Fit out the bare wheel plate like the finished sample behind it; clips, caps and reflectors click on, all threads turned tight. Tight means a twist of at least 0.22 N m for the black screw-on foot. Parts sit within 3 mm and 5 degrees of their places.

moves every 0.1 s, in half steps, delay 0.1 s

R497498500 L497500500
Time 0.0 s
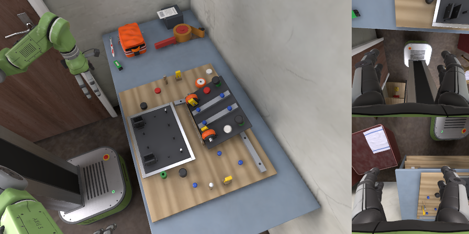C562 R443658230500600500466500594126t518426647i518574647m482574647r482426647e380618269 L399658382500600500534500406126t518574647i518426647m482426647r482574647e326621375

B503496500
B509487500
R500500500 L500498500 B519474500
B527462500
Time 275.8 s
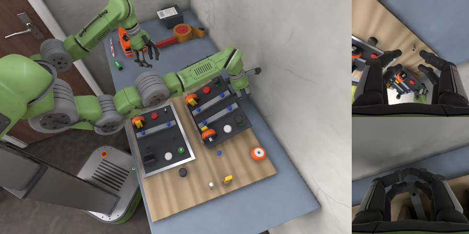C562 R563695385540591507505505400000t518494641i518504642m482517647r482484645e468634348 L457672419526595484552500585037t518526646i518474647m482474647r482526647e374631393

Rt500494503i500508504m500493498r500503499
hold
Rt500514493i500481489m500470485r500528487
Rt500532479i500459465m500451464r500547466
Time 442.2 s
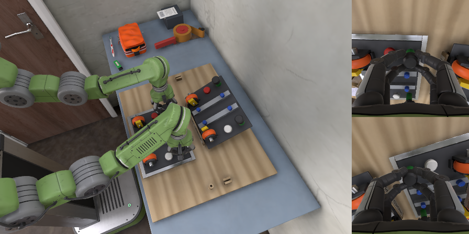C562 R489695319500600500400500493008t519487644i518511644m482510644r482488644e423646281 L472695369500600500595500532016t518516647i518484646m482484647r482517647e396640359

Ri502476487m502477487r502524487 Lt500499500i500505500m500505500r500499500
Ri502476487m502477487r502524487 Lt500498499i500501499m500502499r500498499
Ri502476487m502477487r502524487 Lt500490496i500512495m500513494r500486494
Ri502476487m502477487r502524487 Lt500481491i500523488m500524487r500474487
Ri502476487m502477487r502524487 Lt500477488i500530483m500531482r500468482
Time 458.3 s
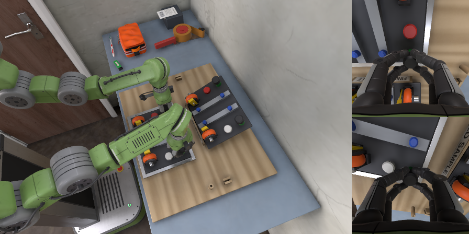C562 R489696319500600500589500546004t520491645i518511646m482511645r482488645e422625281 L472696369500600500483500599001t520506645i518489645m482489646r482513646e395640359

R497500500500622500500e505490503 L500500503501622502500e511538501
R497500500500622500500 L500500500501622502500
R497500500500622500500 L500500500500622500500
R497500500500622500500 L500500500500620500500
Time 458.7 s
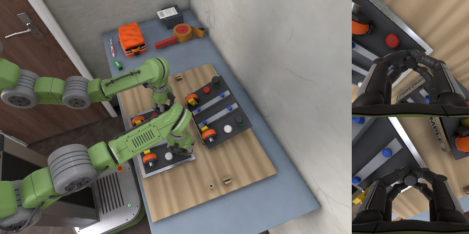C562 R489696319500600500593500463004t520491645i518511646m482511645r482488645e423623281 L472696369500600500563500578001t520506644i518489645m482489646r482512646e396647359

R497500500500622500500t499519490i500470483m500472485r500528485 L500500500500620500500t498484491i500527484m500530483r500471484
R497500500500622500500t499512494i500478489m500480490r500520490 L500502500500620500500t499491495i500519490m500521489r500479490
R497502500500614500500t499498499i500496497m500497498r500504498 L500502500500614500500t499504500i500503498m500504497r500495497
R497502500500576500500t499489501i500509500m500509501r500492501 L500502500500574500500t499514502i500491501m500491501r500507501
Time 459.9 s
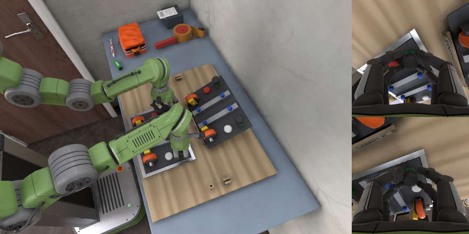C562 R489697319500600500501500400027t518478647i518522647m482522647r482478647e423623281 L472696369500600500596500472028t518522647i518478646m482478647r482522646e397650359

R499498498
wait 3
R497498500500452500500 L497498500500454500500
R497498500500404500500 L497498500500406500500
R497498500500380500500 L499498498502382499500
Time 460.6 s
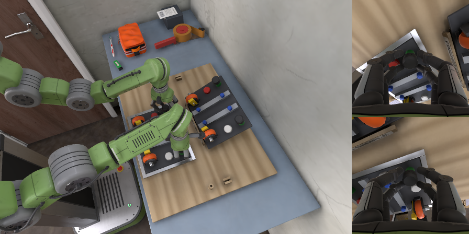C562 R489696319500600500511500401027t518478647i518522647m482522647r482479647e423623281 L472696369500600500598500482027t518521647i518478646m482478647r482522646e397650359

R499498498500380500500 L499498498500380500500
R499498498500378500500 L499498498500380500500
R497498500500378500500 L497498500500380500500
R497498500501378502500 L497498500500380500500
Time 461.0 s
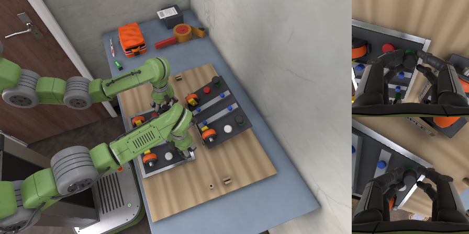C562 R489696319500600499582500443027t518478647i518522647m482522647r482479647e422626281 L472696369500600500579500561027t518521647i518478646m482478647r482522646e397646359

R497498500501378502500 L497496500500380500500
R500498500502378499500 L497498500500380500500
R499498498502378499500 L499498498500380500500e500490500
R499498498500378500500 L497500500500380500500
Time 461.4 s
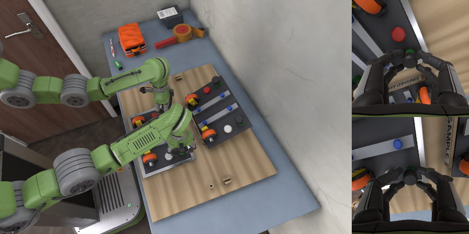C562 R489696319500600500597500525027t518478647i518522647m482522647r482479647e422629280 L472696369500600500507500600027t518521647i518478646m482478647r482522646e396643359

R497498500500378500500 L497498500500380500500
R498498501500378500500 L500496500500380500500
R497500500500376500500 L499498498500380500500
R499498498500378500500 L497498500500380500500
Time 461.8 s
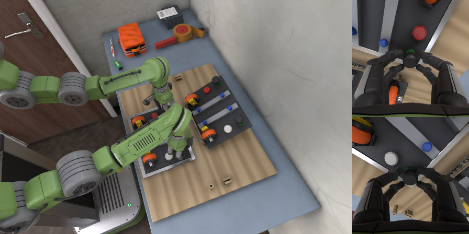C562 R489696319500600500535500594027t518478647i518522647m482522647r482479647e422634280 L472696369500600500423500563027t518521647i518478646m482478647r482522646e396639359

R499496498500378500500 L497498500502380499500
R499498498500378500500 L498498501502380499500
R498498501500378500500e504508502 L499498498500380500500e503488500
R498498501500378500500 L499498498500380500500
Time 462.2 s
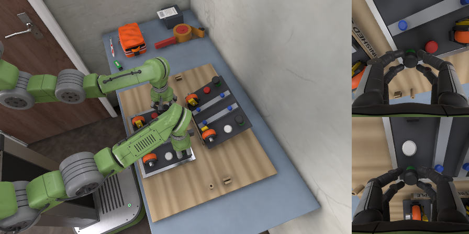C562 R489696319500600500451500587027t518478647i518522647m482522647r482479647e422637280 L472696369500600501401500484027t518521647i518478646m482478647r482522646e395635359

R497498500500378500500 L499498498500380500500
R497498500500378500500 L497498500500380500500
R499498498500378500500t500503500i500497500m500497500r500503500 L497498500500380500500t500497500i500502500m500503500r500498500
R497498500500378500500t500506500i500495500m500495500r500505500 L497498500502380499500t500495500i500504500m500505500r500495500
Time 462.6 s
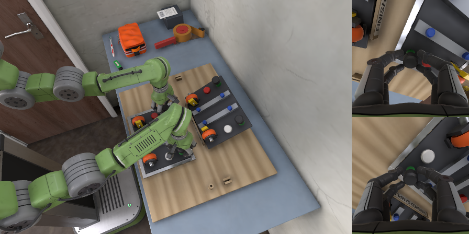C562 R489696319500600500405500531027t518478647i518522647m482522647r482479647e422639281 L472696369499600500438500422027t518521647i518478646m482478647r482522646e396633359

R499498498500378500500i500495500m500495500r500505500 L497498500502380499500t500495500m500505500
R497498500500378500500t500506500i500495500m500495500r500505500e504508502 L497498500502380499500t500495500i500504500m500505500r500495500e501492502
R497498500501386502500t500506500i500495500m500495500r500505500 L498498501500388500500t500495500i500504500m500505500r500495500
R497500500500426500500t500506500i500495500m500501500r500505500 L499498498500426500500t500500499i500504500m500505500r500495500
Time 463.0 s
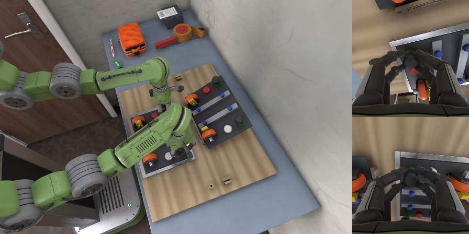C562 R489696319500600500415500448016t518485647i518516647m482517647r482484647e422642281 L472695369500600500517501401018t518516647i518482646m482484647r482517646e395629359

R499500498500470500500t500501500i500499500m500499500r500501500 Lt500501500i500504501m500501500r500501500
R499500498500494500500t500508496i500488495m500487495r500513494 Li500504501m500499500
Rt500516492i500476488m500474488r500525488 Lt500494498i500506498m500508497r500493497
Rt500519490i500473486m500472486r500528486 Lt500486494i500517491m500520491r500480492
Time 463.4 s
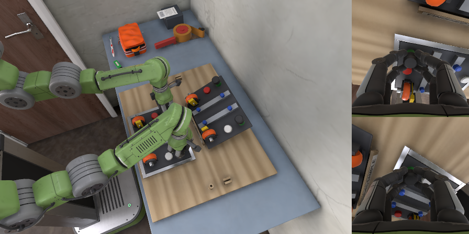C562 R489696319499600500436499423010t519488647i518514647m482515647r482485647e423642281 L472695369499600500548501412015t518516647i518486647m482485647r482516647e395628359

Rt499514493i500480490m500478489r500522489 Lt500483492i500521488m500525488r500475489
Ri500480490r500523489 Lt500485494i500520490m500523489
Rt499513494m500478490 Lr500479490
Li500519491
Lr500479490
Lt499488494
L499496498
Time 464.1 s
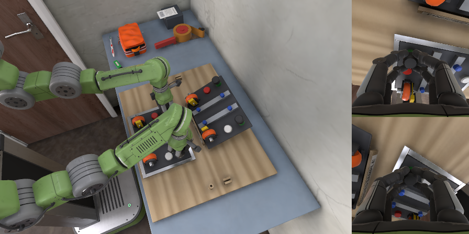C562 R489696319499600500436499423003t520492645i518511645m482513646r482487646e423642281 L472696369499600500547500412007t519511645i518488645m482488646r482512646e396628359

hold
R497498500500526500500t499516492i500476487m500474486r500527486 L500496500499524498500e503514500
R497498500500572500500t499518490i500473485m500471484r500530484 L499496498499570498500
R497498500499606498500t498516491i500475486m500473485r500528485 L499496498502606499500t499487494i500520490m500523489r500477489
R499498498499620498500t498513493i500479489m500477489r500524488 L499496498502620499500t499484492i500523488m500526486r500474487
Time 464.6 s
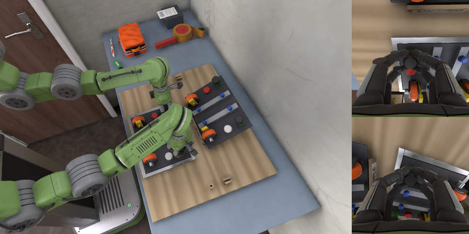C562 R489696319499600500415499447002t520493645i518511645m482512646r482488646e423642281 L472696369500600500519500402007t519511645i518488645m482488646r482512646e395631359

R499498498499622498500t498515492i500476487m500474487r500526486 L499496498500620500500t499483491i500526486m500529484r500472485
R499498498500622500500t498517491i500473485m500471485r500529484 L500496500500620500500t499482490i500527484m500530482r500471483
R499498498499622498500t498518490i500472484m500470483r500531483 L500496500500620500500
R500500500499622498500 L499496498500620500500m500530483
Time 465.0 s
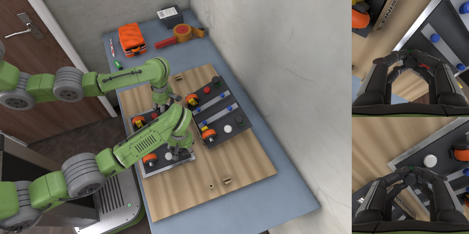C562 R489696319499600500408499538002t520493645i518510645m482512646r482488646e422637280 L472696369500600500431500427005t520509645i518489645m482489646r482512646e395634358

R500500500499622498500 L499496498500622500500
R500500500500622500500 L499496498500622500500
R500500500500622500500 L499498498500620500500
R500500500498622501500 L500498500500620500500
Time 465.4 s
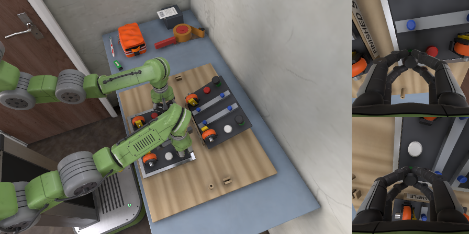C562 R489696319500600500458500591002t520493645i518510645m482512646r482488646e422635280 L472696369500600501400500493004t520509644i518489645m482489646r482512646e395637358

R499500498498622501500 L500498500498620501500
R499500498500622500500 L500498500498620501500
R499500498500622500500 L498498501500620500500
R500500497498622501500 L498498501500620500500
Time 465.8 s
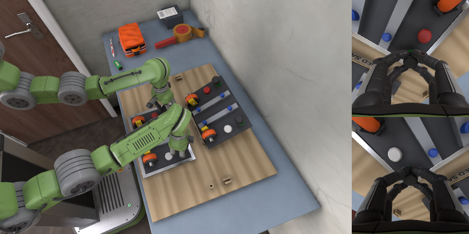C562 R489696319500600500541500591002t520493645i518510645m482512645r482488646e422630280 L472696369500600500428500570004t520509644i518489645m482489646r482512646e396640359

R500500497498622501500 L498498501500620500500
R499500498500622500500 L500498500500620500500
R499500498500622500500 L500498500500622500500
R499502498500622500500 L500498500500622500500
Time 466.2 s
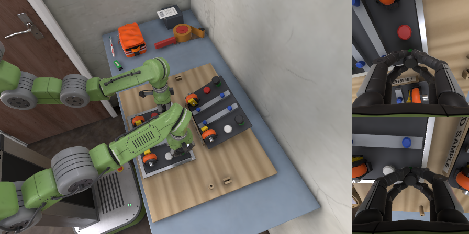C562 R489696319500600500598500518002t520493645i518510645m482512645r482488646e422625281 L472696369500600500515500599004t520509644i518489645m482489646r482512646e396644359

R499502498500622500500 L500498500500620500500
R499502498500620500500e503494500 L500500500500620500500e510528502
R499502498500622500500 L500500500501620502500
R499502498500622500500 L500500500501620502500
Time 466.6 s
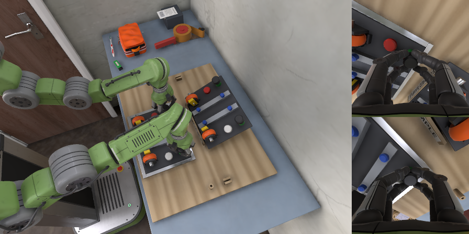C562 R489696319500600500578500438002t520493645i518510645m482512645r482488646e423623281 L472696369500600500584500554004t520509644i518489645m482489646r482512645e397648359

R499502498500622500500t499515491i500475486m500473486r500527485 L500500500500620500500t499486493i500524487m500526486r500474486
R499502498500622500500t499504497i500489494m500487494r500514493 L500500500500622500500t499496498i500511495m500512494r500487494
R499502498500596500500t499491501i500505500m500503500r500497499 L502500499500596500500t499508501i500496500m500496500r500503500
R497502500500552500500t499487502i500511501m500509501r500491501 L502500499500550500500t499512502i500490502m500490501r500509501
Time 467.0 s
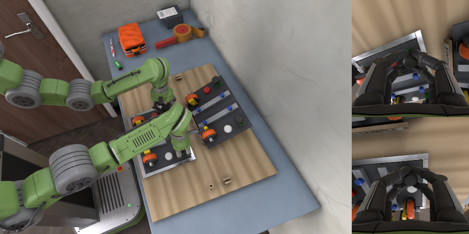C562 R489696319500600500516500401004t520491645i518511645m482512645r482487646e423623281 L472696369500600500599500484006t520510645i518488645m482488646r482512645e397650359

R497502500t499486502i500512502m500510501r500491501 Lt499513502i500490501m500490500r500510501
Rt499490501i500511502m500509501r500492501 Lt499507501i500491501m500491500
Rt499497500i500504501m500504501r500497500 Lt499502500i500496500m500496500r500503500
Rt499501500i500499500m500500501r500501500 Li500499500m500500501
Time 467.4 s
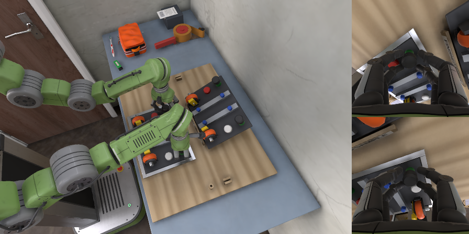C562 R489697319499600500503500400031t519476647i518523647m482523646r482477647e423624281 L472696369500600500596500472030t519523646i518477647m482477646r482522646e398651359

Rt500502500i500498500m500499500 Lt500499500i500502500
R497496500r500501500 L494500499m500502500
Rt500501500
L496500501
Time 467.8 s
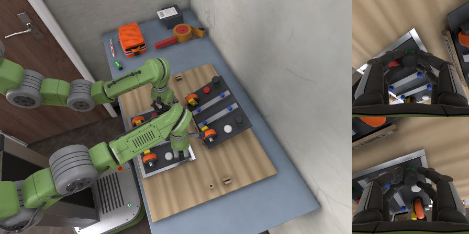C562 R489697319499600500503500400027t518478647i518521647m482522647r482479647e423624281 L472696369500600500596500472028t518522646i518478647m482478647r482522646e398651359

Re496546498
Re496546498
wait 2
R499498498500452500500 L497498500502454499500
R497498500500404500500 L497498500502406499500
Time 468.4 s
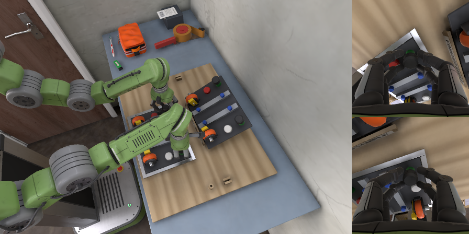C562 R489697319499600500505500400027t518479647i518521647m482522647r482479647e423624281 L472696369500600500597500474027t519522646i518479647m482478646r482522646e397651359

R497498500502380499500 L499498498500382500500
R497498500503378500500 L499498498500382500500
R499500498501378502500 L497498500500382500500
R499498498500378500500 L497498500500380500500
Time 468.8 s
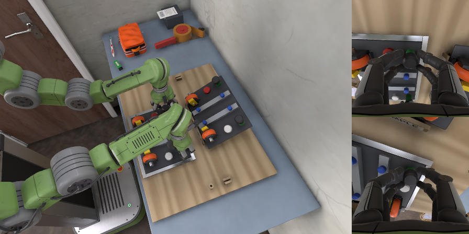C562 R489696319500600500570500429027t518479647i518521647m482522647r482479647e422626280 L472696369500600500591500543027t519522646i518479647m482478646r482522646e397648359

R497500500500378500500 L498498501500380500500
R497498500500378500500 L497498500500380500500
R497498500500378500500 L499498498500380500500
R499498498502378499500 L499498498500380500500e500490500
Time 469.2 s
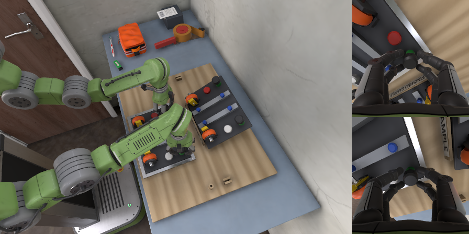C562 R489696319500600500599500517027t518479647i518521647m482522647r482479647e422630280 L472696369500600500518500598027t519522646i518479647m482478646r482522646e396644359

R499498498500378500500 L499498498500380500500
R499498498500378500500 L497498500500380500500
R498498501500378500500 L500496500502380499500
R497500500500380500500 L497500500500380500500
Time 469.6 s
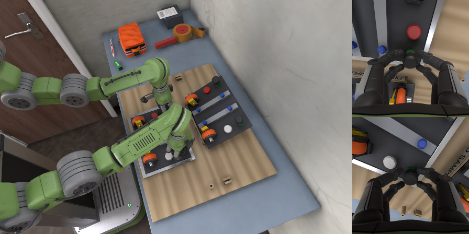C562 R489696319500600500560500580027t518479647i518521647m482522647r482479647e422634280 L472696369500600500447500585027t519522646i518479647m482478646r482522646e396642359

R497498500501380502500 L497498500500382500500
R497498500500378500500 L497498500500380500500
R500498500500378500500 L499498498502380499500
R497498500500378500500 L499498498502380499500
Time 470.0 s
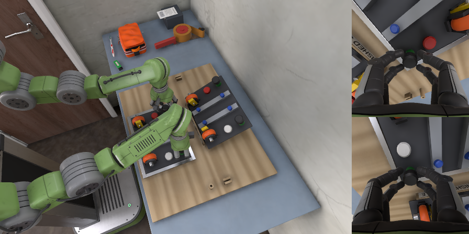C562 R489696319500600500469500595027t518479647i518521647m482522647r482479647e422638280 L472696369499600500400499507027t519522646i518479647m482478646r482522646e395637359

R499498498500378500500 L497498500499380498500
R497498500500378500500 L497498500499380498500
R497498500500378500500 L497498500500380500500
R497498500500378500500t500503500i500497500m500497500r500503500 L499498498500382500500t500498500i500503500m500503500r500498500
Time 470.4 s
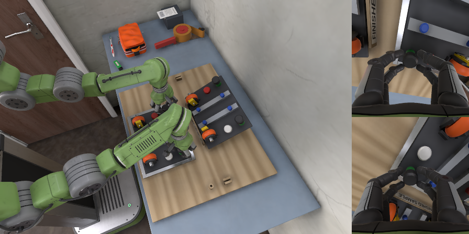C562 R489696319499600500413500549027t518479647i518521647m482522647r482479647e422640281 L472696369500600500422500438027t519522646i518479647m482478646r482522646e395634359

R499498498500378500500t500505500i500494500m500495500r500505500 L497498500500380500500t500496500i500505500m500505500r500496500
R500498500500378500500t500505500m500495500r500505500 L497498500500380500500t500496500i500505500
R499498498500378500500t500505500i500494500m500495500r500505500 L498496501502380499500t500496500i500505500m500505500r500496500
R497498500501386502500t500505500i500494500m500495500r500505500 L500498500502388499500t500496500i500505500m500505500r500496500
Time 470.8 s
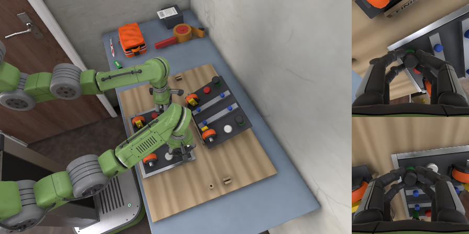C562 R489696319500600499406499466018t518483647i518517647m482518647r482482647e423644281 L472696369500600500494500400020t519518646i518483647m482482647r482519646e395629359

R497498500503426500500t501500500i500494500m500495500r500505500 L497498500500428500500t500496500i500505500m500505500r500496500
R497498500502470499500t500501500i500497499m500499500r500503499 L497498500500470500500t500501500i500501500m500502500r500496500
Rt500509496i500486493m500487494r500514494 Lt500493497i500511495m500511495r500490496
Rt499517492i500476487m500477488r500524488 Lt500486494i500520490m500520490r500481491
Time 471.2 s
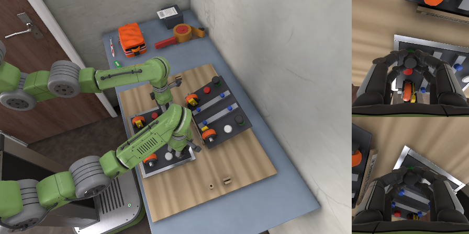C562 R489696319500600500438500422012t519485647i518513648m482515647r482485647e423646281 L472696369500600500546500411013t519516647i518486647m482485647r482516647e395626359

R498498501500500500500i500478489m500479490 Lt500484493i500522489m500522489r500478490
Rr500521490 Lr500479490
Rt499513494 L499496498i500521489m500521490r500479490
Rt499514494i500478489m500479490r500522490 L499494498t499487494i500522489m500522489
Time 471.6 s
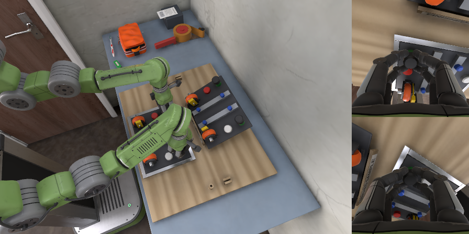C562 R489696319500600500438500422007t519489645i518511646m482512645r482487646e423646281 L472696369500600500546501411006t519511645i518489645m482489645r482513645e395627359

Rt499514493r500522489 Lr500478490
Rt499515493i500476488m500477489r500523489 Lt499485492i500525486m500525486r500475487
Rt499517491i500473485m500474486r500526486 Lt499483491i500528484m500528484r500472485
Rt499519490i500471483m500472484r500528484
R497498500500526500500 L499496498500526500500t499483491
R497498500500570500500 L500496497500570500500
R497498500500604500500i500471483r500528484 L499496498500604500500
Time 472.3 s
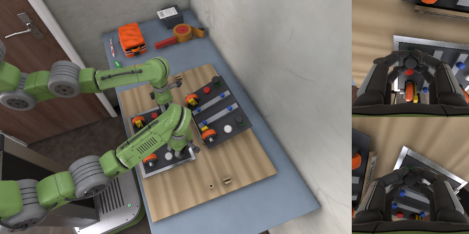C562 R489696319500600500429500430006t519489645i518511646m482512645r482488645e423646281 L472696369499600500535501406005t520510644i518490645m482489645r482513645e395627359

R497498500500618500500 L499496498499618498500
R497498500500620500500 L499496498499620498500
R497498500500620500500 L499496498500620500500
R499500498500620500500 L497496497500620500500
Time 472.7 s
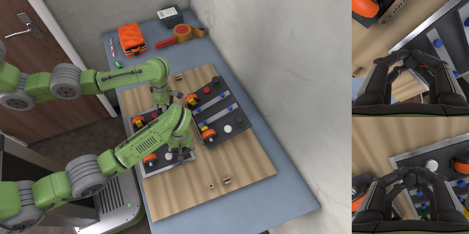C562 R489696319500600500401500514005t519490645i518511646m482512645r482488645e422641281 L472696369500600500447500415004t520510644i518490645m482489645r482513645e395630359

R499500498500620500500 L497498497500620500500
R499500498497620500500 L497498497500620500500
R499498498497620500500 L497496500500620500500
R499498498500620500500 L497496500498620501500
